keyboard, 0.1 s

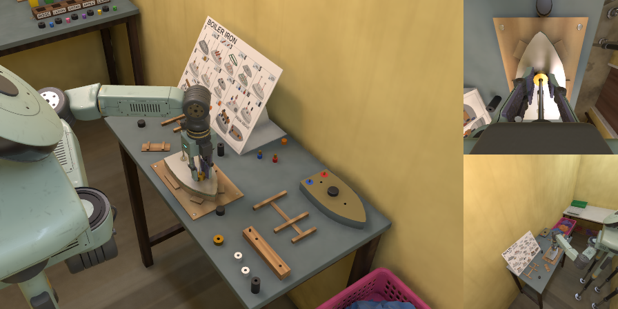R -86 961 998, -1 100 1, -84 0 -55, 24. Base. Camera 1023, 0 67 75, 100 0 0

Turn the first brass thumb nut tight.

> e3 x9
